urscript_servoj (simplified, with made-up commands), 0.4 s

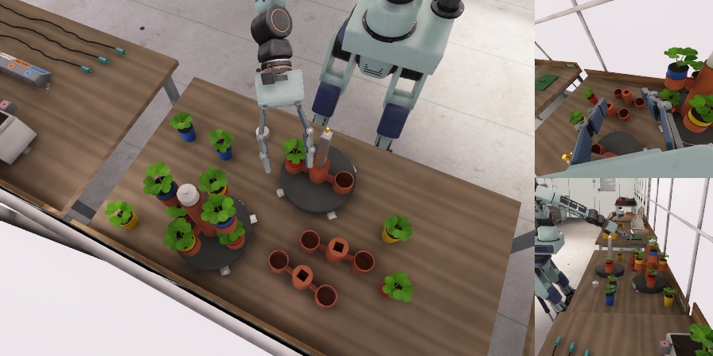R joints 92 57 79 124 -11 8 -58, 569 -85 293, 74 44 -50, 51 -86 0, 75. Torso joints 348. Base. Camera 879 36 949, -36 -20 -91, -40 91 -5
servoj([1.6038, 0.9962, 1.3802, 2.1626, -0.1977, 0.1382, -1.0185])
rq_move(116)
set_torso([0.348])
set_base([0.000, 0.000, 0.0000])

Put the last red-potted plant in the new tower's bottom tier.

servoj([1.3650, 0.8098, 1.3620, 2.1657, -0.0908, -0.0161, -0.8689])
set_base([0.000, 0.000, 0.0001])
